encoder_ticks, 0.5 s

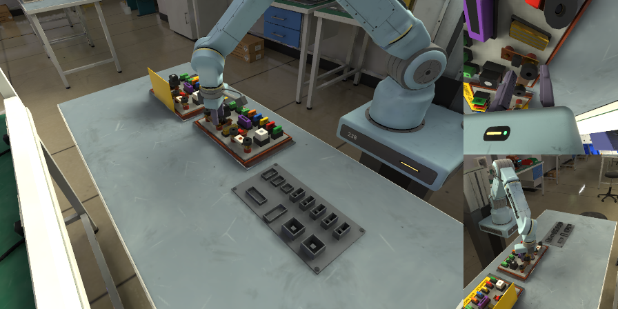R joints 32 43 -2 94 -12 49 5, 522 -303 67, 0 0 -100, 79 61 0, 41. Torso joints 491. Base. Camera 871 320 533, -41 -64 -65, -81 58 -6
2413,2539,2028,3123,1916,2609,2104,41,491,0,0,2048

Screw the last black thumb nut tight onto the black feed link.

2549,2527,2221,3175,1724,2590,1548,41,492,0,0,2048
